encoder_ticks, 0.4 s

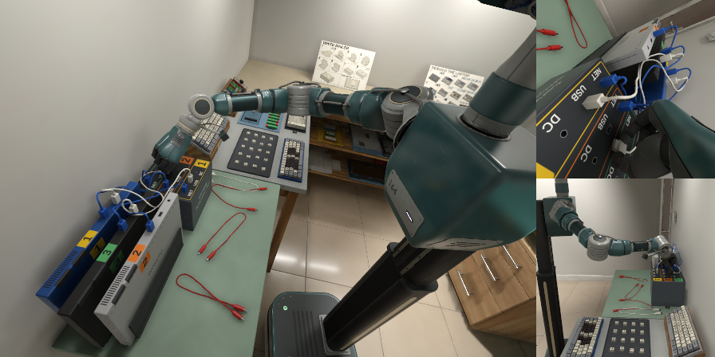R joints 54 53 -58 78 95 -49 -79, 647 -256 167, 44 -9 -89, 20 98 0, 4, tips 15 33 124, 15 61 125, 7 44 68, -10 42 60, -22 41 55. Torso joints 793. Base. Camera 440 328 716, -14 -72 -68, -99 4 16
2659,2651,1390,2932,3128,1487,1153,4,15,33,124,15,61,125,7,44,68,-10,42,60,-22,41,55,793,0,0,2048

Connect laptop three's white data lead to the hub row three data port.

2674,2658,1371,2948,3081,1480,1313,0,15,37,123,16,57,124,7,44,68,-10,42,60,-21,41,55,793,0,0,2048
